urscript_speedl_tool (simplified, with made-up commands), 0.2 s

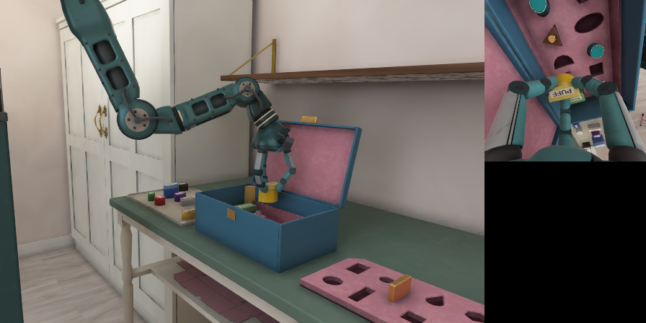R 74 219 926, -1 100 0, -99 -1 17, 28, tips 0 -23 152, 18 10 152, -20 12 152. Base. Camera 349, 0 17 99, 100 -2 0

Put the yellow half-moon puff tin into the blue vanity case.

speedl(in_tool([0.052, -0.042, 0.151, 0.02, 0.00, 0.04]), a=5)
rq_move(233)
set_thumb([0.000, 0.000, 0.000])
set_index([0.000, 0.000, 0.000])
set_middle([0.000, 0.000, 0.000])
set_base([0.000, 0.000, 0.00])
